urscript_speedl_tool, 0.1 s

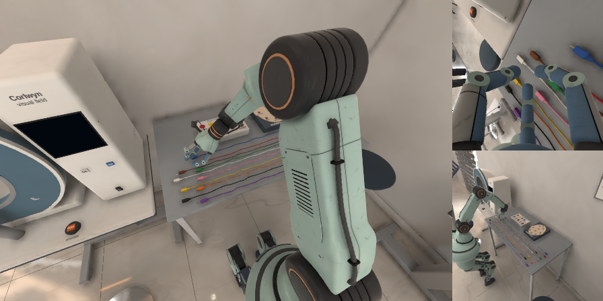R -145 538 375, -66 71 -25, 66 70 27, 24, tips 0 -20 146, 17 10 147, -17 10 147. Base. Head -22 52. Camera 629, 0 79 62, 100 0 0

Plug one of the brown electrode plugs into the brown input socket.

speedl(in_tool([0.009, 0.004, 0.072, 0.00, 0.00, 0.00]), a=5)
rq_move(212)
set_thumb([0.000, 0.000, 0.000])
set_index([0.000, 0.000, 0.000])
set_middle([0.000, 0.000, 0.000])
set_base([0.000, 0.000, 0.00])
set_head([0.00, 0.00])
